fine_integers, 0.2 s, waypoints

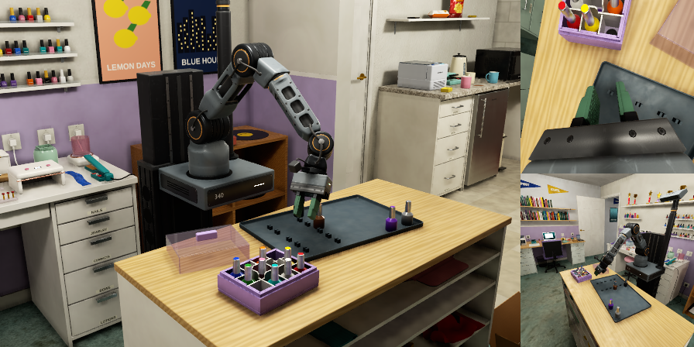R 576 -57 117, 22 -52 -83, -92 -39 0, 29. Base. Camera 1461 -971 622, -72 62 -30, 65 76 0
57577,-5689,11721,22692,-15144,7032,2898,0,0,0

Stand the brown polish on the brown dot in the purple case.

51848,4518,11721,22243,-14818,7696,2898,7,2,1
